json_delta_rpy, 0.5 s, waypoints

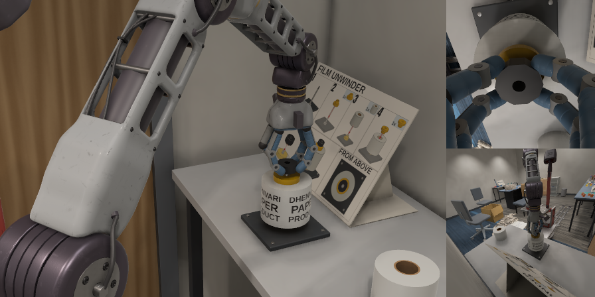R 820 354 160, 0 0 -100, 99 -13 0, 23, tips 18 -22 144, 18 18 145, -18 19 145, -18 -21 146. Base. Camera 251 -612 691, 36 84 -41, 92 -40 0

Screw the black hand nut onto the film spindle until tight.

{"arm": {"position": {"x": -1.6, "y": -1.4, "z": -0.2}, "rotation": {"roll": -0.1, "pitch": 0.1, "yaw": -71.0}, "grip": 0.07, "thumb": {"thumb_x": 0.0, "thumb_y": 13.6, "thumb_z": -5.7}, "index": {"index_x": 0.0, "index_y": -26.0, "index_z": -12.1}, "middle": {"middle_x": 0.0, "middle_y": -27.8, "middle_z": -12.9}, "ring": {"ring_x": 0.0, "ring_y": 32.0, "ring_z": -16.0}}, "base": {"forward": 0.1, "left": 0.0, "turn_left": 0.0}}
